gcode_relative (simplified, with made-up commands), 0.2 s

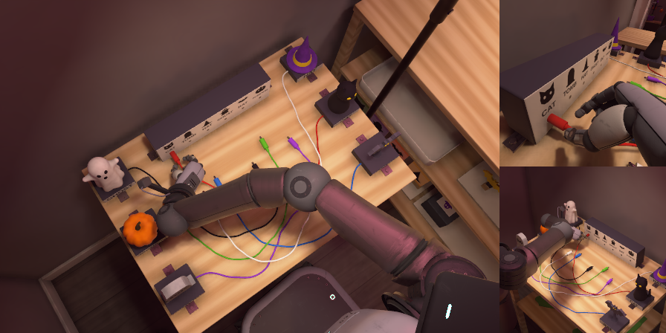R 608 19 51, 67 2 -75, 3 -100 0, 9, tips 12 25 104, 13 56 106, 6 38 55, -9 35 49. Base. Camera 270 95 1064, 21 -19 -96, -63 -77 1

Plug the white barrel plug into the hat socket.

G91 G1 X-2.2 Y-0.4 Z2.2 A0.0 B0.0 C0.0 S8.7
M100 (index) 0.0 -1.2 0.0
M100 (middle) 0.0 0.3 1.6
M100 (ring) 0.0 -0.9 3.3
